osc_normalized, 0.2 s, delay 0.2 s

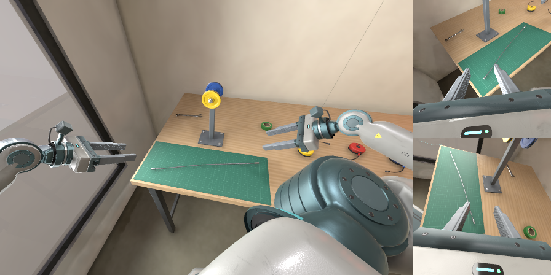R 286 -547 165, 73 22 -65, 41 -90 16, 65. L 595 -105 173, 5 -79 -61, -100 -7 1, 64. Camera 114 -57 614, 54 -49 -69, -67 -74 0

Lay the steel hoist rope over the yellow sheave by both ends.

[0.009, 0.001, -0.238, 0.079, 0.045, -0.042, 0.30, 0.009, -0.099, -0.249, 0.012, 0.001, -0.134, 0.29]
